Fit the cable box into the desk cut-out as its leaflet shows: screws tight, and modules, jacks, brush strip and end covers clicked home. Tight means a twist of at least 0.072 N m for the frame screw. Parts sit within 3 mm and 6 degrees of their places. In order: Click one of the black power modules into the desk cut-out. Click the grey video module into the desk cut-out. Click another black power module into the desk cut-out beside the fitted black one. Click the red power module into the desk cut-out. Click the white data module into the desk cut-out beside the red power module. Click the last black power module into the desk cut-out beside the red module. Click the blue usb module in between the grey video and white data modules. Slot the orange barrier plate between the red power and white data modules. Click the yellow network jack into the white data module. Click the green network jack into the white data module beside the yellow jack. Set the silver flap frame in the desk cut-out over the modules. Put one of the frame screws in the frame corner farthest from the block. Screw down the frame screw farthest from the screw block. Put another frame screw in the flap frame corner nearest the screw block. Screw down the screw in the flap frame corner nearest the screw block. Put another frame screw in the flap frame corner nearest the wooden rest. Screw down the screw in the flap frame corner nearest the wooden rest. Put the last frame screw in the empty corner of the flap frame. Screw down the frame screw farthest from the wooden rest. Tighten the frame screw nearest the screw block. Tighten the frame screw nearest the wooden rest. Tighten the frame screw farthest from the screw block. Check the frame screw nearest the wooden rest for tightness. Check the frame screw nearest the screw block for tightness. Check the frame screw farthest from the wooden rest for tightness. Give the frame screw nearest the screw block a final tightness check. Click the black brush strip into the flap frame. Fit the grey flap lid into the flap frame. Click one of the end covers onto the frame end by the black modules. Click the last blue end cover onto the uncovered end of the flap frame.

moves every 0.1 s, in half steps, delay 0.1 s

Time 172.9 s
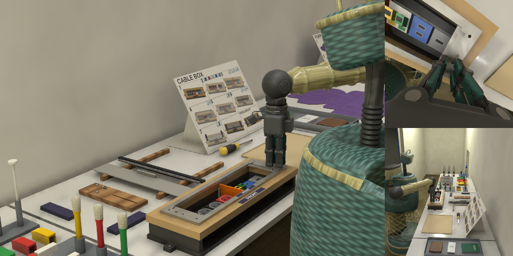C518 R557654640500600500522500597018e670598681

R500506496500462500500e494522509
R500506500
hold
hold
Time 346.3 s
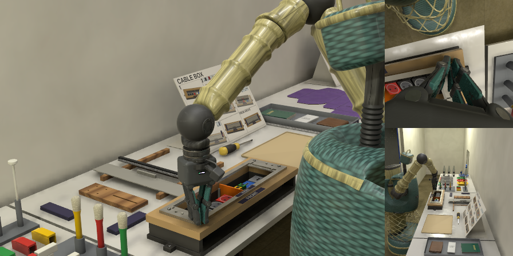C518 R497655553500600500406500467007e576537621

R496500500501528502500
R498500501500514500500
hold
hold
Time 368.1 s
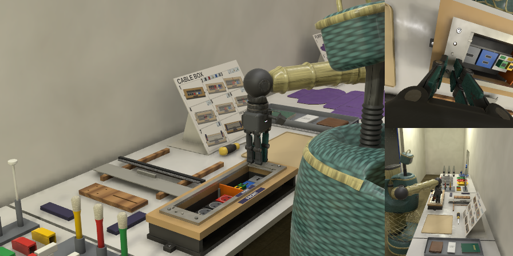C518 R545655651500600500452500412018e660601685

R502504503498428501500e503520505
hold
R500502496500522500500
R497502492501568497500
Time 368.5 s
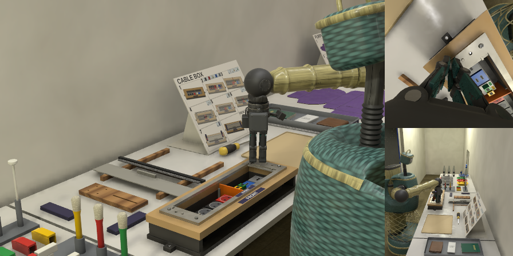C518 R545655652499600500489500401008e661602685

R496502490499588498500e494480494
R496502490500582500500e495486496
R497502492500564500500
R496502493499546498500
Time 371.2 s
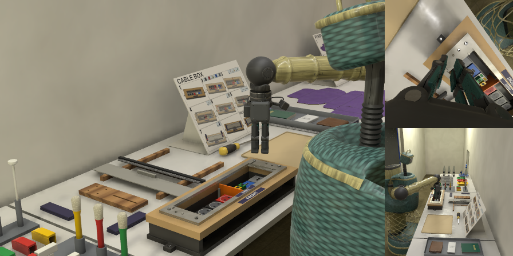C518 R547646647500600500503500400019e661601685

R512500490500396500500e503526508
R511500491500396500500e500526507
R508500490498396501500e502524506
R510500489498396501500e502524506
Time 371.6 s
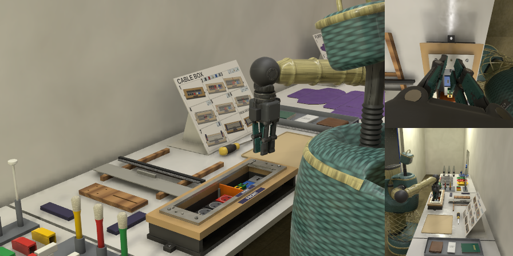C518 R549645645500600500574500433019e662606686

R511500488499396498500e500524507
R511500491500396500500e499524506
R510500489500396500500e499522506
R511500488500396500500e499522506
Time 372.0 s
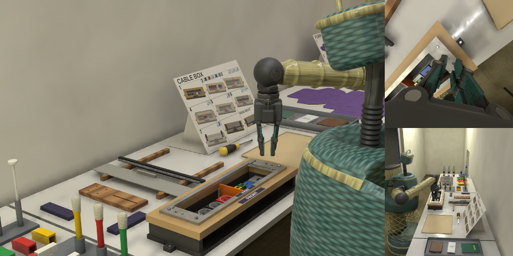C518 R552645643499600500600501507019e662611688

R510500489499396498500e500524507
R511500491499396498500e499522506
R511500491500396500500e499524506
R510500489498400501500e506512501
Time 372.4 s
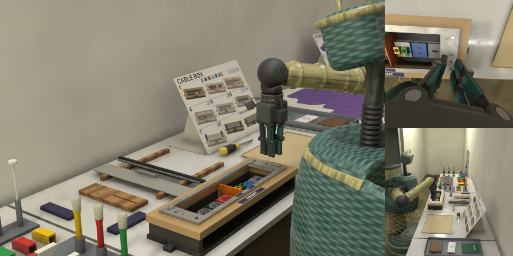C518 R554645641500600500572500570019e661615689

R510500489499412498500e510490496
R507502493500430500500
R504510495500450500500
R503520498500468500500
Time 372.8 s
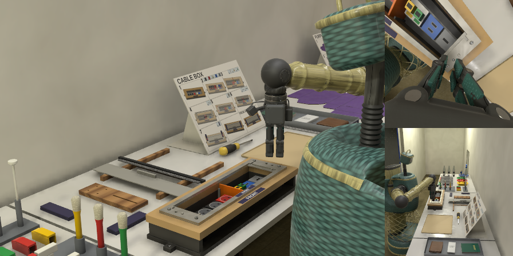C518 R556646639500600500509500600019e663617688

R501522497500482500500
R501518497
hold
hold
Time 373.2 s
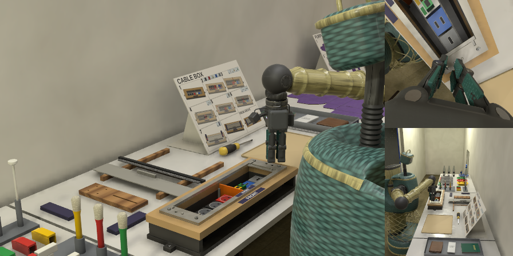C518 R557650639500600500498500600019e663619689

hold
hold
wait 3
R500506500
R500514500
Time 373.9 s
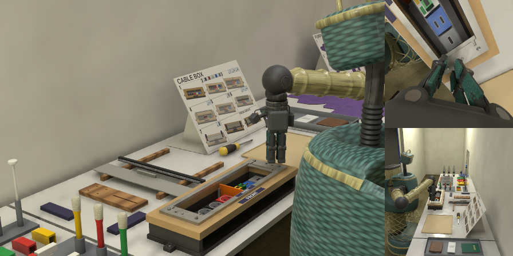C518 R557651639500600500498500600019e664619689

R500516500
R500512500
R499510498
R499508498
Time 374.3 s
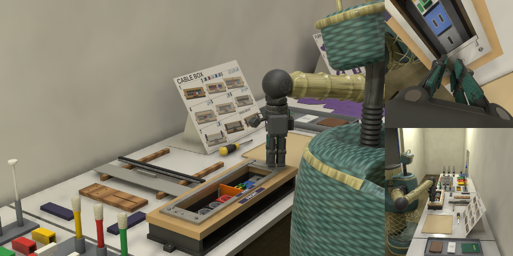C518 R557654639500600500498500600019e664620689

hold
R500504500
hold
R500500500500500500482
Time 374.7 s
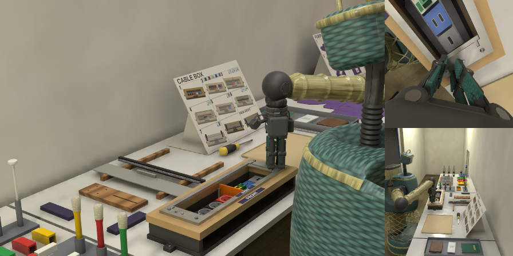C518 R557655639500600500498500600019e664621689

R500500500500502500500
R498500501500510500500
R499500506500546500500
R501500509502584499500e507488496
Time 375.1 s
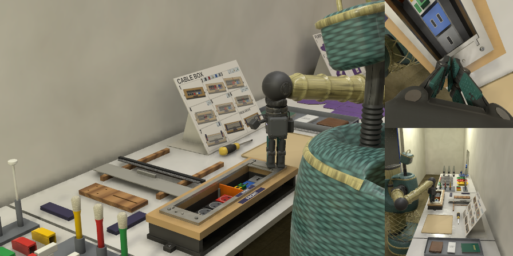C518 R557655639500600500513500599007e665620689

R503500508502600499500e511488495
R504500510502602499500e515482493
R504500507502604499500e515482493
R506500506502602499500e515484493
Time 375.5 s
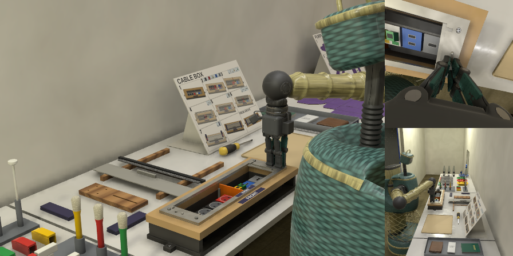C518 R558655641500600500573500569007e667617688

R508500505502602499500e514482491
R508500502502602499500e515480490
R507500500502602499500
R508500497502604499500e512484493
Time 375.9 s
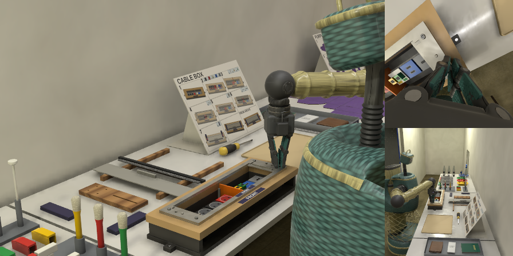C518 R560655642500600500599500487007e671612685

R508500497502602499500e512486493
R507500496502602499500e509482492
R506500494502602499500e507482493
R503500493502602499500e503480493
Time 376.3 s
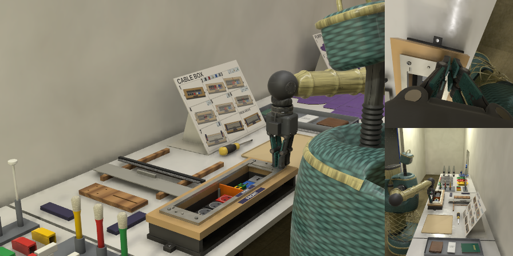C518 R561655641500600500569500427007e673610684

R502500492500602500500
R499500491500600500500
R499500491502598499500e498478494
R497500492502598499500e497482495
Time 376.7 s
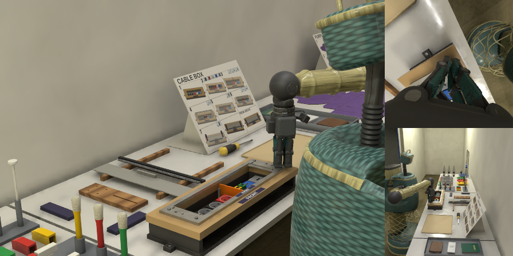C518 R562655639500600500489500401007e674604682

R496500493500598500500e498480494
R494500494500600500500e493476493
R491500494502602499500e494472494
R491500496502604499500e491474494
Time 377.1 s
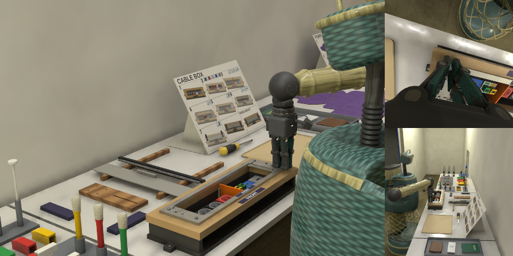C518 R561655637500600500423500436007e673599680

R491500496502602499500e493472493
R490500499502602499500e493472493
R488500500502604499500e493472493
R489500502502594499500e493474493
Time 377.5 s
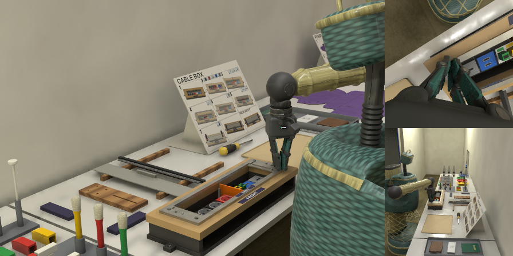C518 R559655636500600499400500509007e672593679

R492500503502576499500e496478493
R495500503502556499500
R497500502502538499500
R497500502502522499500
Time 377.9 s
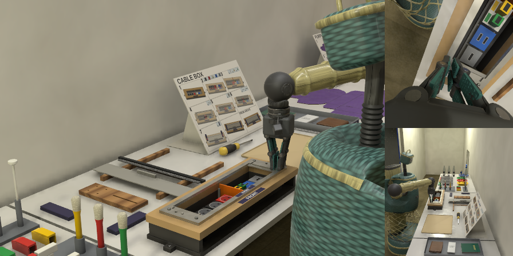C518 R558655637500600499415500552007e671589677

R498500501
hold
hold
R498500501501520502500
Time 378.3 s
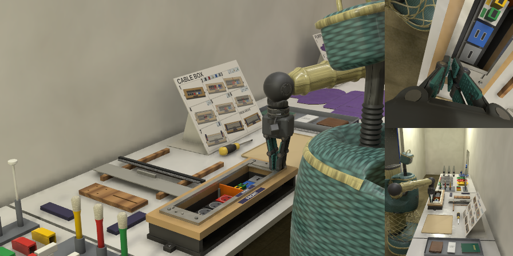C518 R558655637500600500417501555007e671589677

R497500502501538502500
R497500502502534499500
R498500501502524499500e497498499
R498500501500512500500
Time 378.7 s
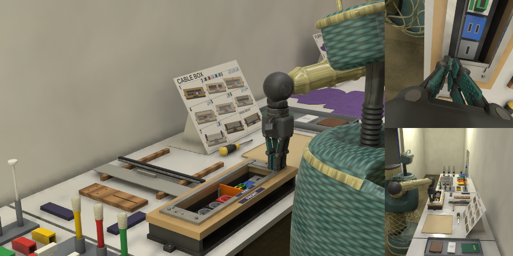C518 R558655637500600500433500574007e671587676

hold
hold
R500500500500498500510
R500500500500488500500
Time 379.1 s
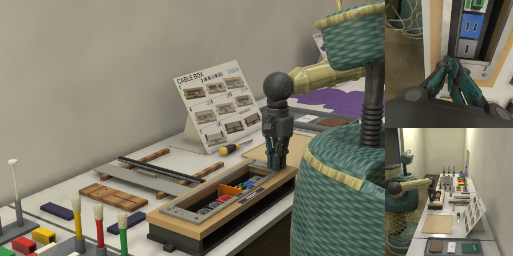C518 R558655637500600500434500575007e671588676

R502496496500452500500
R504494495500416500500
R508494495500400500500e505526511
R510496496500398500500e509532514
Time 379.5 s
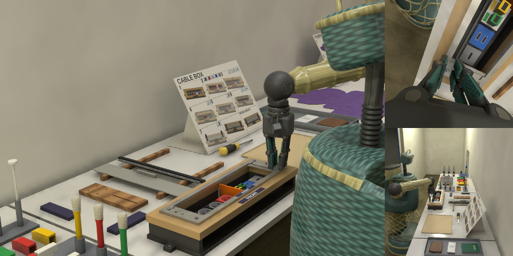C518 R559654636500600500404500529017e672591678

R507498500498398501500e506530510
R507498500498396501500
R508500502500398500500
R508500505500398500500e506530510
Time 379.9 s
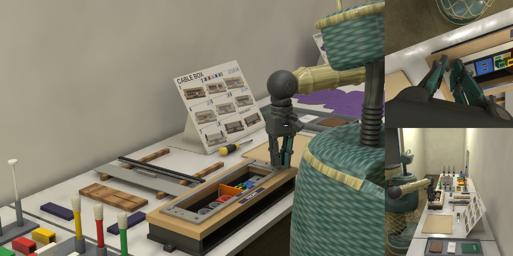C518 R561654637500600500412500453017e673597679

R506500506498400501500e504534510
R504502507498400501500e505530508
R504504507500402500500e503526508
R502504506500402500500e500522507
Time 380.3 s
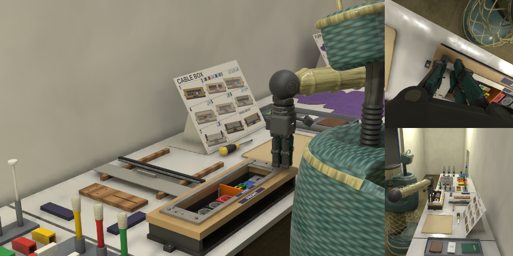C518 R562654638500600500460500408017e674602681

R500504507500402500500
R498504508500402500500
R498504508500402500500e495524508
R495502508500402500483
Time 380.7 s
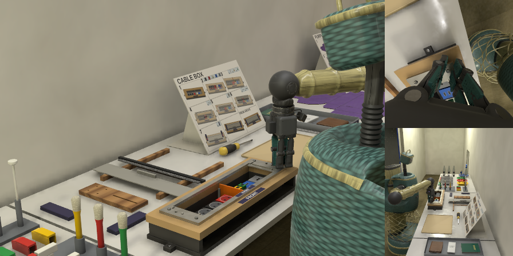C518 R562655640500600500542500409017e674608683

R496502505500428500500
hold
R499500498500520500500
R501500494500560500500e502492496
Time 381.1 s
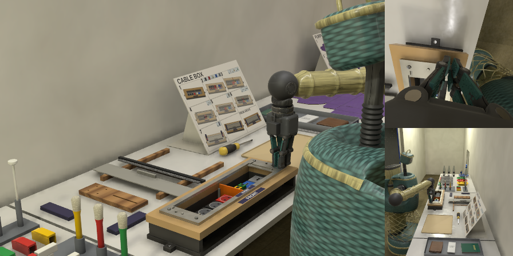C518 R562655641500600500563500422007e674609683

R503500493500580500500
R500500493500586500500
R500500493502582499500e500482496
R498500494500574500500
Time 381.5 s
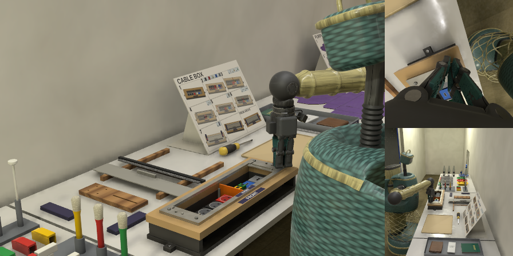C518 R562655639500600500507500400007e674606682

R497500495500558500500
R498500497500542500500
R499500498500524500500
R497500499
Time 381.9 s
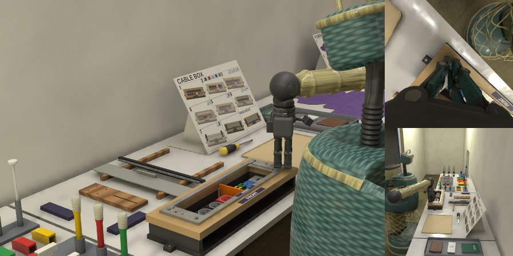C518 R562655638500600500475500403007e675603681

hold
hold
R496500498500544500500e494494499
R494500494500586500500
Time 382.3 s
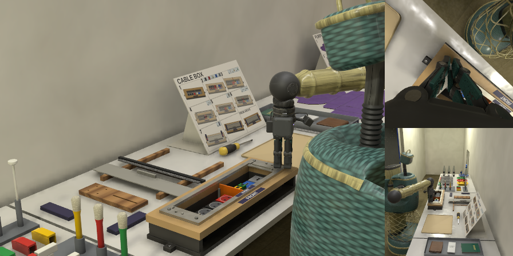C518 R562655638500600500462500407007e674603681

R493500493500600500500e494478494
R491500494500602500500e491478494
R491500496501602497500e490474495
R489500498501602497500e491470494
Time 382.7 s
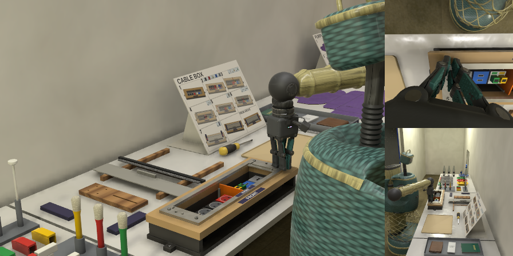C518 R561655637500600500413500450007e673599680

R490500499500602500500e492472491
R489500502502604499500e490472492
R489500502501604497500e490470492
R490500504500592500500e496476490
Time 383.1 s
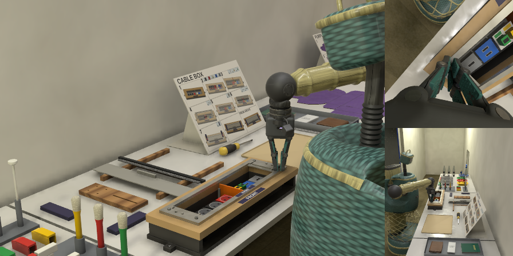C518 R559655636500600500406500535007e671592678

R493500504500574500500e497480492
R495500503500552500500e498486494
R497500502500534500500
R498500501500518500500
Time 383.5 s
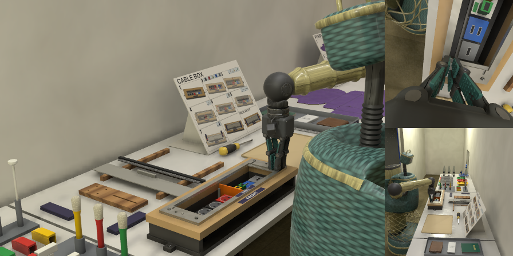C518 R558655637500600500429500570007e671588677

hold
hold
R500500500500498500510
R500498500500490500500
